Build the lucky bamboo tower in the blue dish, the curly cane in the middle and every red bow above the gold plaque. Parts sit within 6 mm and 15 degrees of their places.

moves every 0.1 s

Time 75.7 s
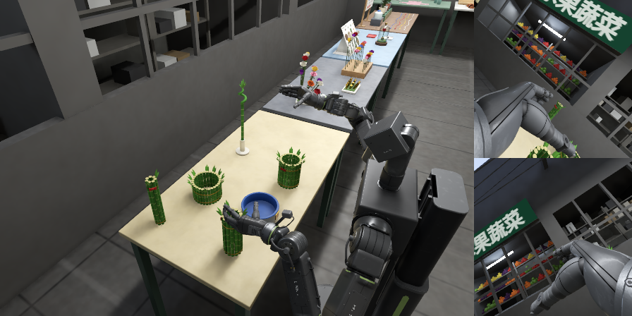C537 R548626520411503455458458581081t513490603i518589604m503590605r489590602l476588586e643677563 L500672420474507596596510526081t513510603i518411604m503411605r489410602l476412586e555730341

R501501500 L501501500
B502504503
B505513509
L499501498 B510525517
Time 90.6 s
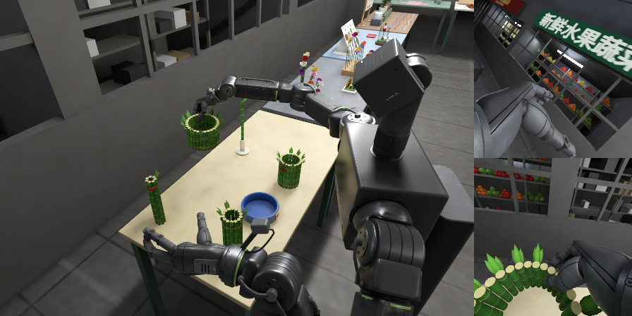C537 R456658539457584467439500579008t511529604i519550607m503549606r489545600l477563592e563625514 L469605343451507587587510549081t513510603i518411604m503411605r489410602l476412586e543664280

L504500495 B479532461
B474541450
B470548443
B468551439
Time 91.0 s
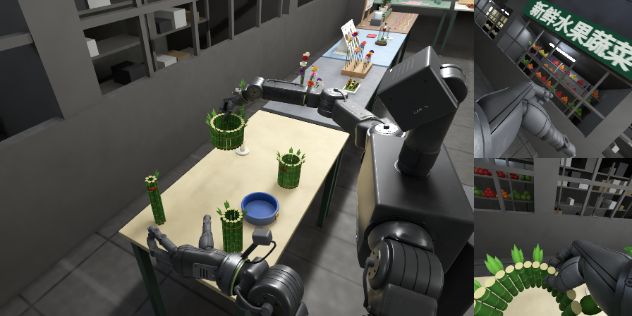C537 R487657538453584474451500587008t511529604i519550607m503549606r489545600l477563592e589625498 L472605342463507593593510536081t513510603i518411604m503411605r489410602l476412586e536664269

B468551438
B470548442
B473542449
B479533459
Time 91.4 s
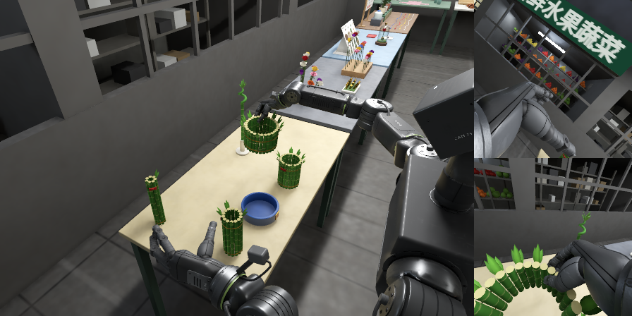C537 R524657531449584482467500594008t511529604i519550607m503549606r489545600l477563592e616625475 L474605340480507598598510519081t513510603i518411604m503411605r489410602l476412586e524664258

R500500501 B485523472
B492511486
hold
hold
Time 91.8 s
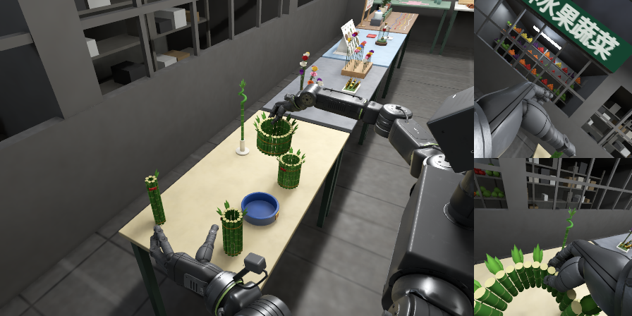C537 R534656527448584485472500596008t511529604i519550607m503549606r489545600l477563592e624625466 L474605340485507599599510514081t513510603i518411604m503411605r489410602l476412586e520664255

hold
hold
hold
R501509494499503500500
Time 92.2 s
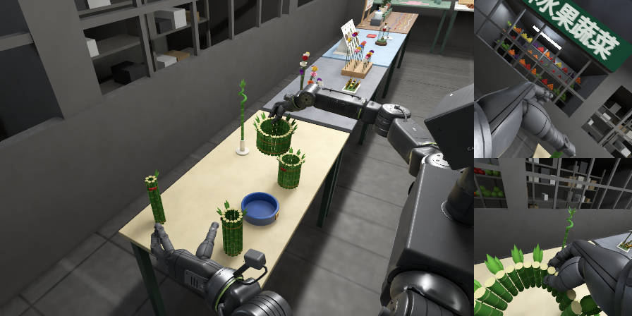C537 R534657528448584485472500596008t511529604i519550607m503549606r489545600l477563592e624625467 L474605341485507599599510514081t513510603i518411604m503411605r489410602l476412586e520664256

R500523492498507500500
R500541487497513500500
R501551482497517500500
R502557478496521500500
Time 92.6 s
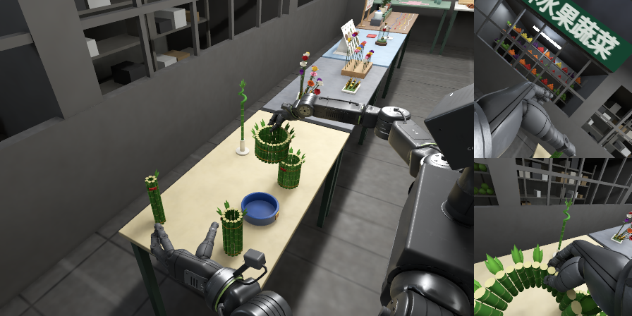C537 R533667525447584489483502599008t511529604i519550607m503549606r489545600l477563592e625628466 L474605341485507599599510514081t513510603i518411604m503411605r489410602l476412586e520664256

R502558476496522500500
R502558476496524501500
R502558476496524501500
R502558475496524502500e486522496
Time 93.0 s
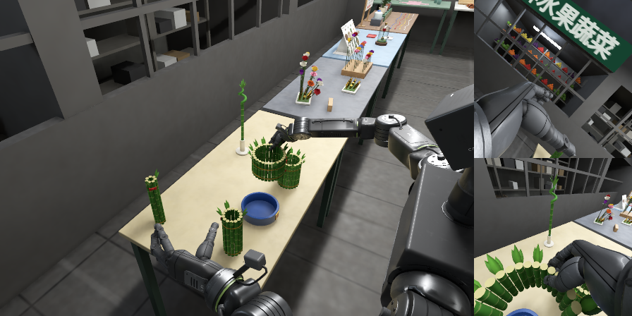C537 R534686519445584500508505599008t511529604i519550607m503549606r489545600l477563592e624634465 L474605341485507599599510514081t513510603i518411604m503411605r489410602l476412586e520664255

R501557474496524502500e482523495
R500556473496523502500e480525493
R500555474496521502500e477527492
R499549477497518501500
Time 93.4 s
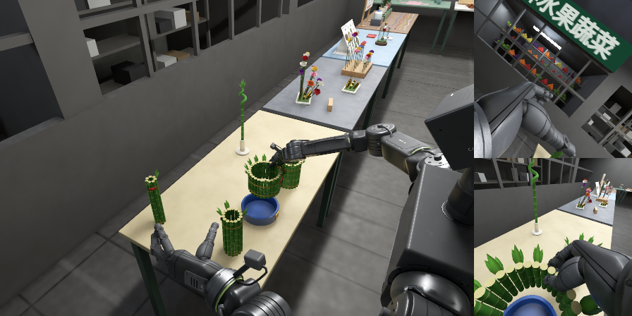C537 R533704511445583511533510594008t511529604i519550607m503549606r489545600l477563592e618642464 L474605341485507599599510514081t513510603i518411604m503411605r489410602l476412586e520664256

R499541481497515501500
R500531485498511501500
R500522489499507501500
R501513493499504501500
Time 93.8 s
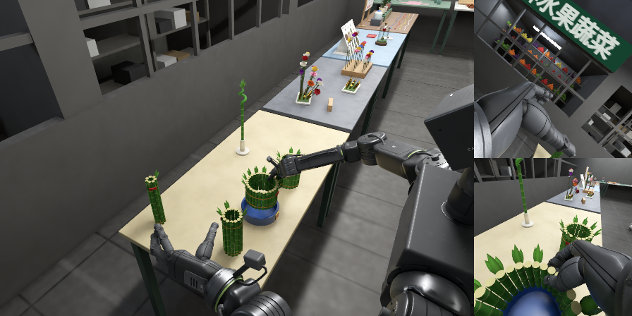C537 R533716506446583517545511588008t511529604i519550607m503549606r489545600l477563592e613649461 L474605341485507599599510514081t513510603i518411604m503411605r489410602l476412586e520664255

R500506496
R501502498
hold
hold
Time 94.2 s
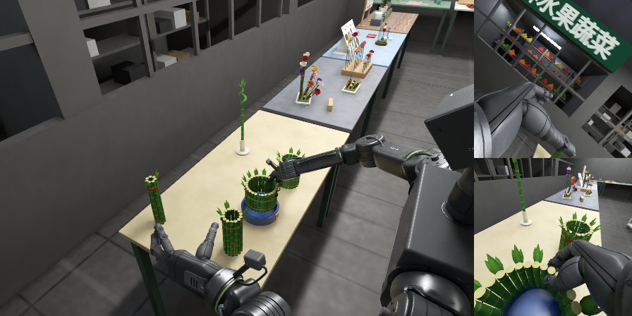C537 R532718506446583517547512588008t511529604i519550607m503549606r489545600l477563592e612650460 L474605341485507599599510514081t513510603i518411604m503411605r489410602l476412586e520664255

hold
hold
hold
R502499500
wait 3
R501505500
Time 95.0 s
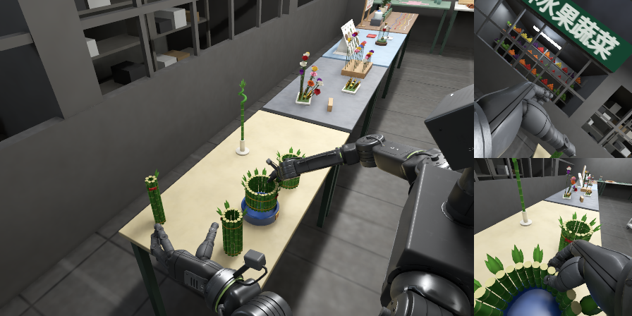C537 R533718506446583517547512588008t511529604i519550607m503549606r489545600l477563592e612650460 L474605341485507599599510514081t513510603i518411604m503411605r489410602l476412586e520664255

R500509501
R500512501
R500510500
R501506499
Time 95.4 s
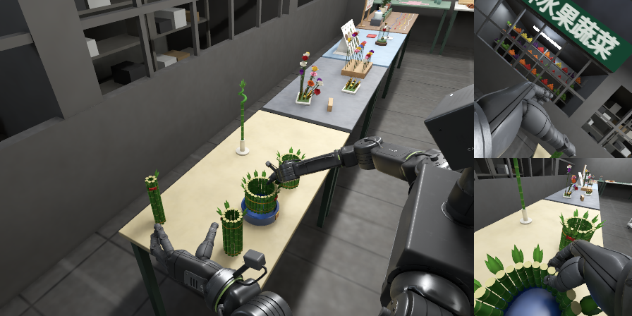C537 R532721506446583517547512588008t511529604i519550607m503549606r489545600l477563592e611651460 L474605341485507599599510514081t513510603i518411604m503411605r489410602l476412586e520664256

hold
hold
hold
hold
R501508499
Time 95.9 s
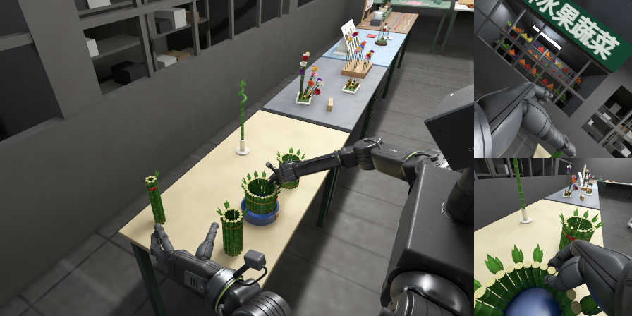C537 R532722506446583517547512588008t511529604i519550607m503549606r489545600l477563592e611652459 L474605341485507599599510514081t513510603i518411604m503411605r489410602l476412586e520664255

R501516498
R501522498
R501524498
R501522499
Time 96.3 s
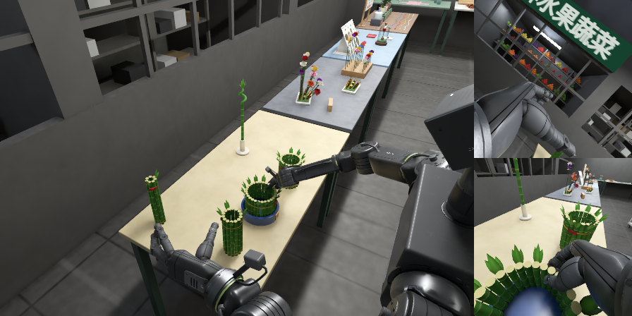C537 R532729506446583517547512588008t511529604i519550607m503549606r489545600l477563592e608655458 L474605341485507599599510514081t513510603i518411604m503411605r489410602l476412586e520664255

R501520498e490507494
R502515499
R501511499
hold
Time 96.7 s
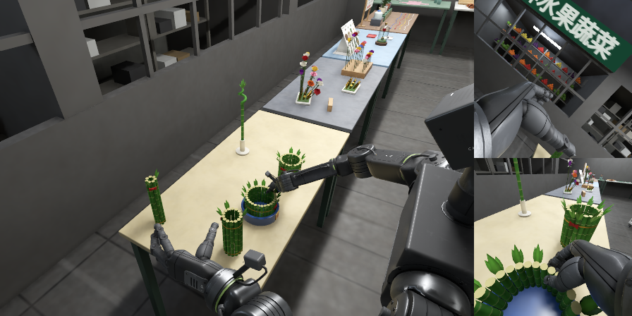C537 R532734506446583517547512588008t511529604i519550607m503549606r489545600l477563592e606657456 L474605341485507599599510514081t513510603i518411604m503411605r489410602l476412586e520664256

R501503499
hold
hold
R501502499t500523490i499495499m501494498r501498500 L501512501498504500500t500498501i500502501m500503500r500503500l500502501
Rt500508497i500498499m500498499r500499500 L501524503495508499500t500492501i500508501m500508500r500509500l500506503
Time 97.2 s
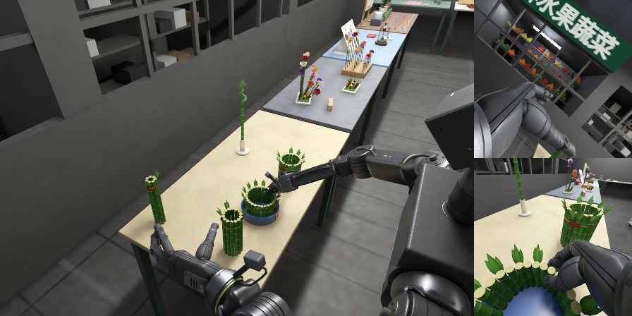C537 R532734506447583517547512588008t512529605i519551607m503549606r489545600l477563592e605657455 L474606341486508599599510513081t513510603i518411604m503411605r489411602l476413586e521664255

Rt500499500i500501500m500501500r500501500 L500537506492513498500t500489501i500512501m500512500r500512500l500508504
R501499500t500499500i500501500m500501500l500502500 L499545508489517498500t500488500i500512500m500512500r500512500
R501490500t499498500i500502500m500502500r500502500l500503500 L499548508488520498500t500489500i500510500m500511500r500511500l500506503
R500478500t499498500i500502500m500502500r500503500l500503500 L499549507487521499500t500491500i500504500m500503500r500506500l501506502
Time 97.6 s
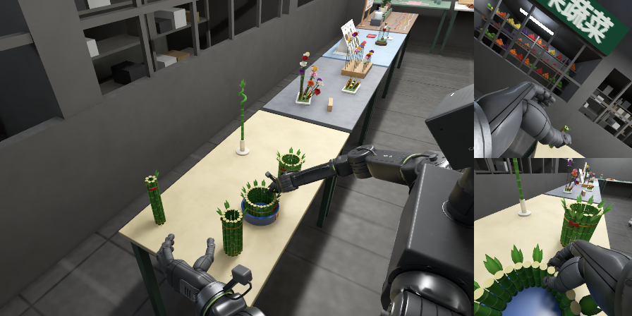C537 R532734506446583517547512588013t512527605i519552608m503551607r489546600l476565592e606657456 L475619343503518598600509495058t513496604i518426605m503425605r490425602l476421590e526664251

R501464500t500495499i500506499m500505499r500505500l500505500 L499547507487522500500t500497500m500501500r500501500l501507502
R504455499500499500500t500491500i499511499m500509499r500512501l500510500 L499546507487522501500t500494500i500502500m500502500r500501500
R514451496501495501500t501487500i499513498m501512499r500518502l500513498 L499544507486522502500t501484498i500509499m500506499l500502500
R526451492502490503500t501489500m501511500l501510498e550468518 L499544508486522503500t500498500i500501500m500501500
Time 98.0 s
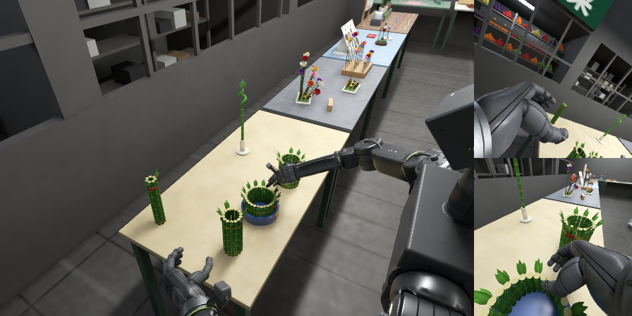C537 R533721506446582517546512588030t512518605i518562606m503560605r489558601l476576591e612651460 L475634346526532591595507470045t513487604i518430605m503429605r490428602l477428592e526660247

R540457487504484504500t501494500i499505499l501504499e565465515 L500543508486522504500t500505500i500499500m500501500
R550463482504480505500m500503500l501500500 L500543508487522504500
R553467478504478506500l500498501 L500543508487522505500
R552470475504477507500l500497501 L500544509487522506500
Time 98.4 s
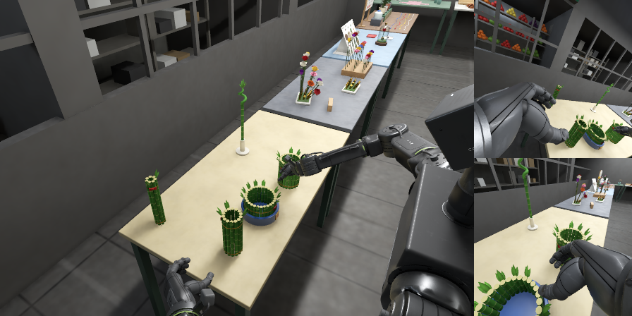C537 R546708501440579510528509595042t513512605i518567605m503567605r489566602l477578591e633640463 L475649348545546577585504448049t513491604i518430605m503430605r490428602l477428592e521659250

R551471472504476507500l500497501 L500545509487522507500
R550472470503476508500l500497501 L500546510488521507500
R551472468503476508500l500496500 L501547510489521508500
R551472466502476508500l500495500 L501547510490520508500
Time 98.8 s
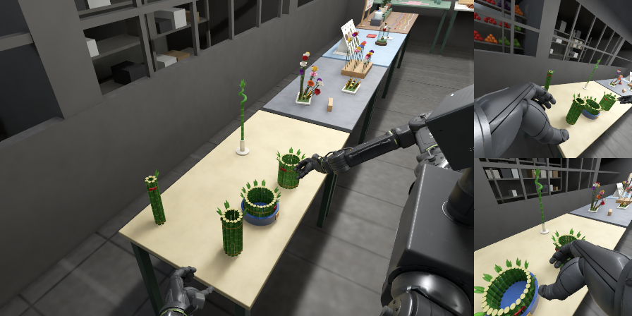C537 R561698492432573498503505600042t513512605i517567605m503567605r489566602l477574592e654627459 L475663351557558558570502428050t513492604i518430605m503430605r490428602l477428592e516661258

R553472464502476508500l500498500e553453471 L501544509491518508500
R555473464501477507500l500497500e555463462 L501539508492515507500e489504518
R556475465500479506500i500499500e560479452 L501532506494511506500e491500512
R554478466499482505500e562497443 L501524504496508504500e493497507
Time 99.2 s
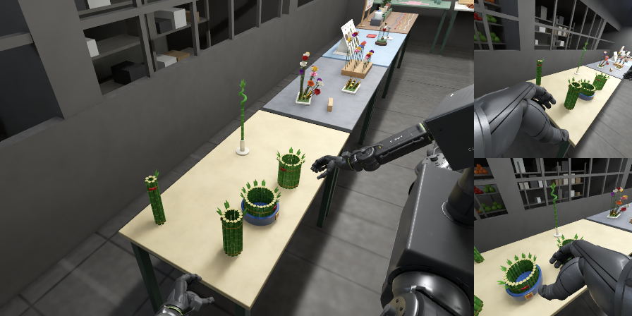C537 R577689481429568483479501598042t513512605i517567605m503567605r489566602l477569592e671615448 L475677353561567541556500417050t513492604i518430605m503430605r490428602l477428592e512663264

R548483470499485505500 L501515502498505503500
R540487474499488505500
R530491481499491504500
R522494487499493502500
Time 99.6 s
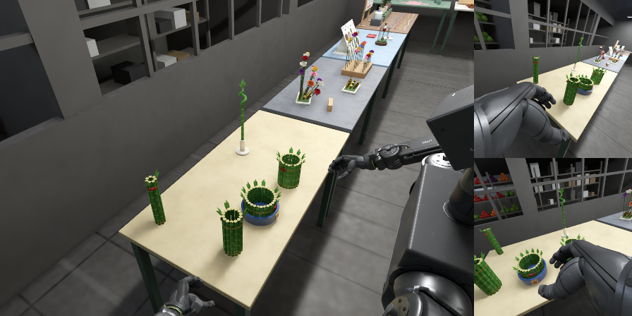C537 R591683472429565474465500594042t513512605i517566605m503567605r489566602l477569592e686617431 L475680354562569538552500414050t513492604i518430605m503430605r490428602l477428592e511663265

R513497492
hold
hold
hold
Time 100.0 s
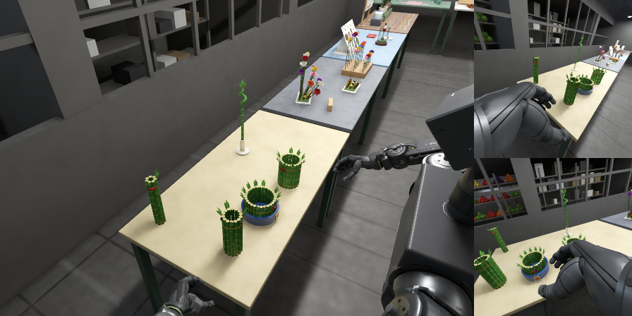C537 R594682470429564470462501592042t513512605i517566605m503567605r489566602l477569592e688617427 L475680354561569538552500415050t513492604i518430605m503430605r490428602l477428592e511663265

hold
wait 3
R501501500 L501502499
hold
hold
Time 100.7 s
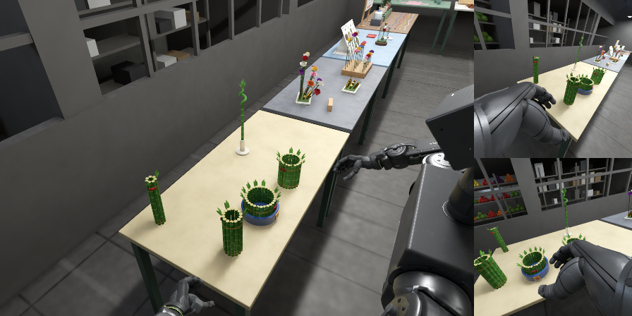C537 R594682470429564470462501592042t513512605i517566605m503567605r489566602l477569592e688618427 L475681354561569538552500415050t513492604i518430605m503430605r490428602l477428592e512663265

R500501500
hold
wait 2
B501499499
B502495498
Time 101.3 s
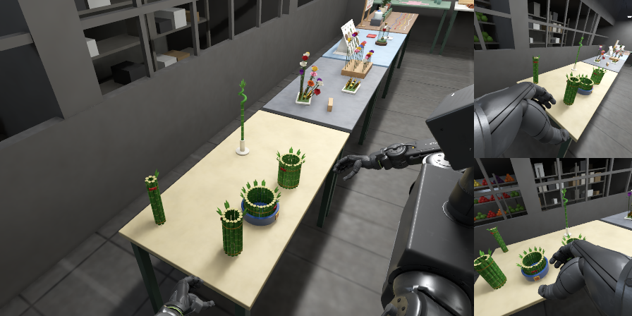C537 R594682470429564471462501593042t513512605i517566605m503567605r489566602l477569592e688618427 L475681354561569538552500414050t513492604i518430605m503430605r490428602l477428592e511663265

B504488496
B506482494
B508477492
B510471490
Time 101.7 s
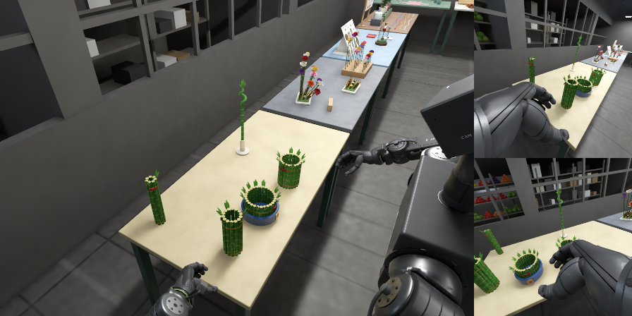C537 R599682479429565472464501593042t513512605i517566605m503567605r489566602l477569592e691618433 L478681366562569536550500413050t513492604i518430605m503430605r490428602l477428592e512663274

B512465489
R501501501 B514461487
B516456485
B517451483
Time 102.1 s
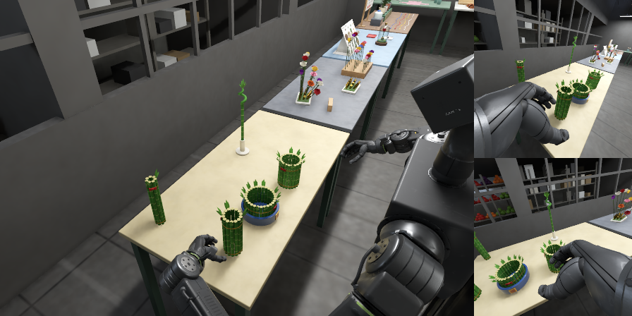C537 R609682498428565475468501595042t513512605i517566605m503567605r489566602l477569592e699618448 L484681390564569534546500411050t513492604i518430605m503430605r490428602l477428592e514663296

B518447482
B519444481
B520441480
B521438479
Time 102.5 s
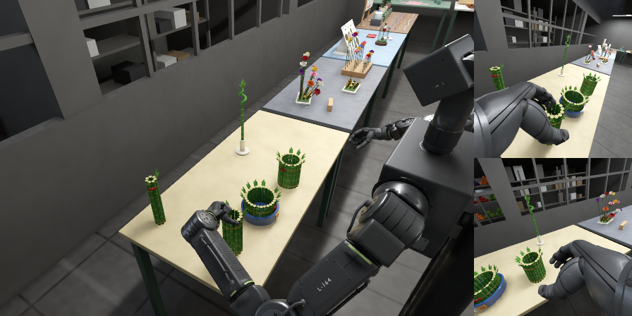C537 R626682524426565479474501596042t513512605i517566605m503567605r489566602l477569592e712618467 L494681423566569530541500409050t513492604i518430605m503430605r490428602l477428592e518663326

B522436478
B522435478
B523434477
B523433477
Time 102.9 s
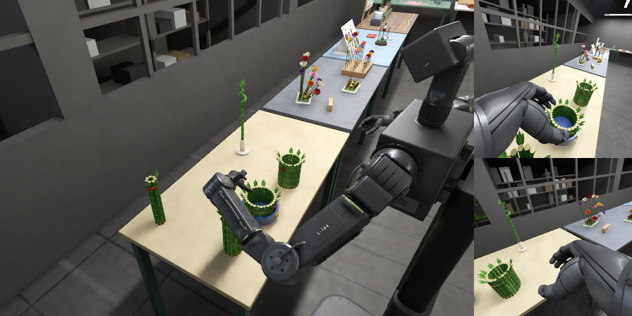C537 R646682552425564485480501598042t513512605i517566605m503567605r489566602l477569592e728618489 L507681460567569525535500406050t513492604i518430605m503430605r490428602l477428592e525663362

B523433477
B522434478
B522435478
B521437479
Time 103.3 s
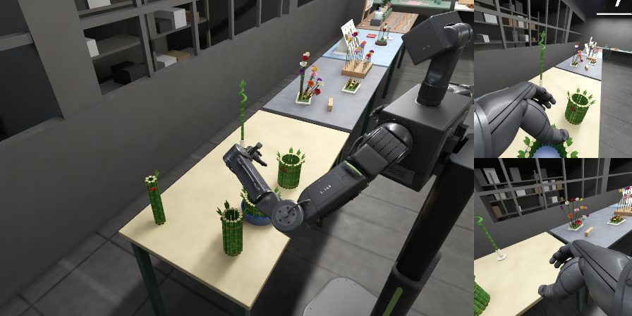C537 R668682578424564490487501599042t513512605i517566605m503567605r489566602l477569592e746618510 L524681496569569520528500404050t513492604i518430605m503430605r490428602l477428592e535663397

B521440480
B520443480
B519446481
B517450483
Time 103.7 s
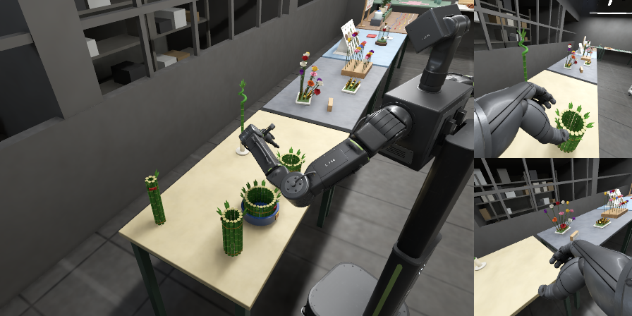C537 R689682600424564494493501600042t513512605i517566605m503567605r489566602l477569592e763618527 L540681527570569516522500403050t513492604i518430605m503430605r490428602l477428592e545663428

B516454485
B514458486
B513463487
B511469489
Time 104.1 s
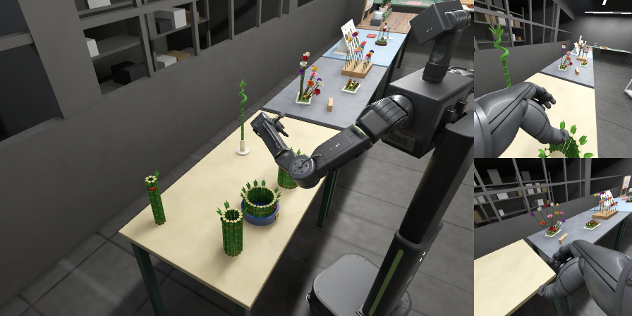C537 R704682614424564497497501600042t513512605i517566605m503567605r489566602l477569592e776618539 L552680547571570513518500402050t513492604i518430605m503430605r490428602l477428592e554663449

B509475491
B507480493
B505486496
B503492498
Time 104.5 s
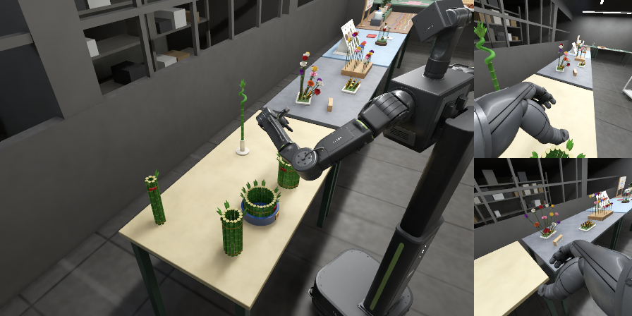C537 R711682620423564498499501600042t513512605i517566605m503567605r489566602l477569592e782618545 L558681556571570512517500401050t513492604i518430605m503430605r490428602l477428592e558663460

hold
hold
hold
hold
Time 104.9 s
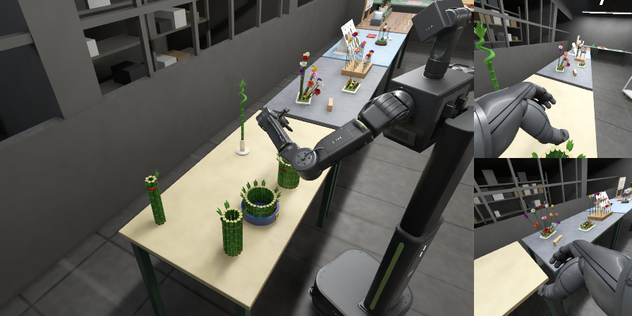C537 R711682620424564499499501600042t513512605i517566605m503567605r489566602l477569592e783618546 L558681556571569512517500401050t513492604i518430605m503430605r490428602l477428592e559663460

hold
L501513500
L500526500
L500542500
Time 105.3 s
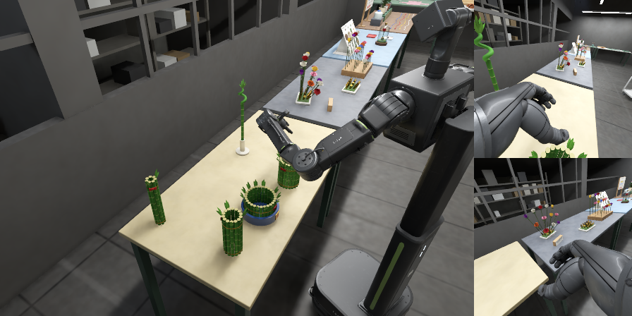C537 R711682620424564499499501600042t513512605i517566605m503567605r489566602l477569592e783618546 L558685556571569512517500401050t513492604i518430605m503430605r490428602l477428592e559664461

L500551500
L501552501
L501546501
L501537500
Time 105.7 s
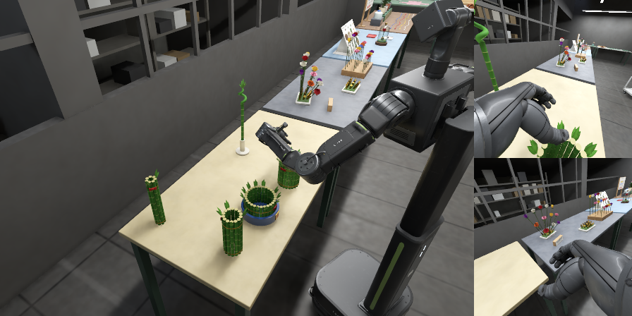C537 R711682620424564499499501600042t513512605i517566605m503567605r489566602l477569592e783617546 L558700557571569512516500401050t513492604i518430605m503430605r490428602l477428592e563670463

L501526499
L500516499
hold
hold
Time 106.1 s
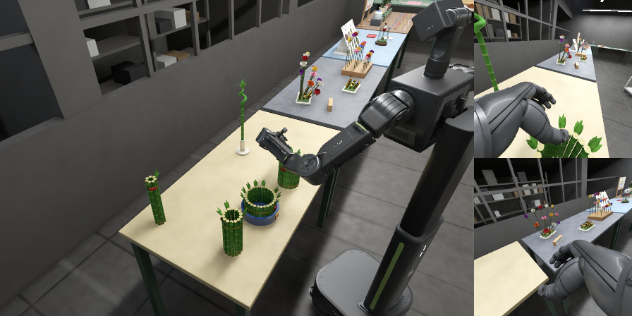C537 R711682620424564499499501600042t513512605i517566605m503567605r489566602l477569592e783618546 L558705557571569512516500401050t513492604i518430605m503430605r490428602l477428592e565672464

hold
hold
L500511500499499500500t500497500i500503500m500503500r500503500l500503500
L500521500t500491500i500508500m500508500r500508500l500509500
L500531499t500496500i500501500m500501500r500506500l500505500
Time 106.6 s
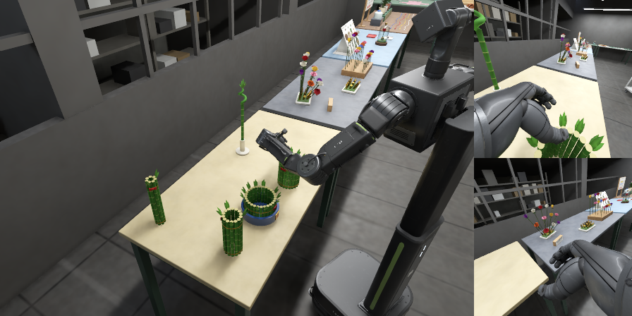C537 R711682620424564499499501600042t513512605i517566605m503567605r489566602l477569592e783618546 L558708557571569512517500401044t513489604i518433605m503433605r490432602l477431592e565672464

L500535499t501485498i500507499m500503499r500506500l500504500
L500534499t500498500i500504500m500504500l500503500
L501531499t499497500i500505500m500505500r500505500l500504500
L501525499500500501500t499501501i500503501m500504501r500503500
